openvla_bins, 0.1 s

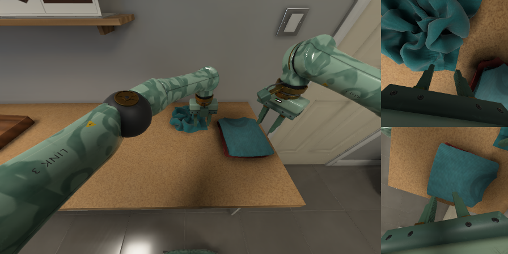R 260 -9 436, -1 69 72, -57 -60 57, 37. L 52 -17 587, 0 70 71, 100 -1 1, 46. Base. Head 0 46. Camera 1266, 0 -70 -72

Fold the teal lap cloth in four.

128 128 128 128 128 128 86 128 130 130 129 128 128 107 128 128 128 128 128
